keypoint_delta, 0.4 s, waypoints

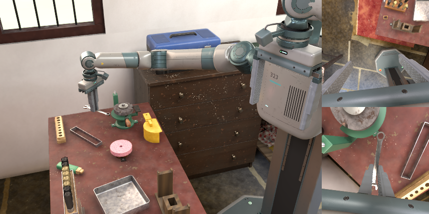R -340 891 1440, -1 100 0, -53 0 -85, 13. L 270 426 672, 0 100 0, -61 0 79, 128. Base. Camera 972, -1 52 85, 100 1 0

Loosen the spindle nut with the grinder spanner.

R555420476497499488506499513 L499500500501501500501501500 B500500500
